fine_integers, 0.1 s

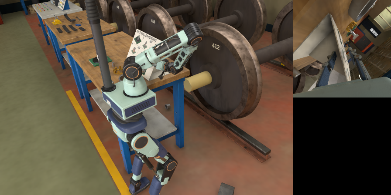R 350 309 954, -5 97 -22, -87 7 49, 48. Base. Camera -520 -1063 1730, 42 72 -55, 83 -55 -9
35023,30893,95406,-10824,17779,14576,4841,0,0,0

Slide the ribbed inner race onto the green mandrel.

35058,31060,95402,-10808,17795,14558,4840,19,-2,0
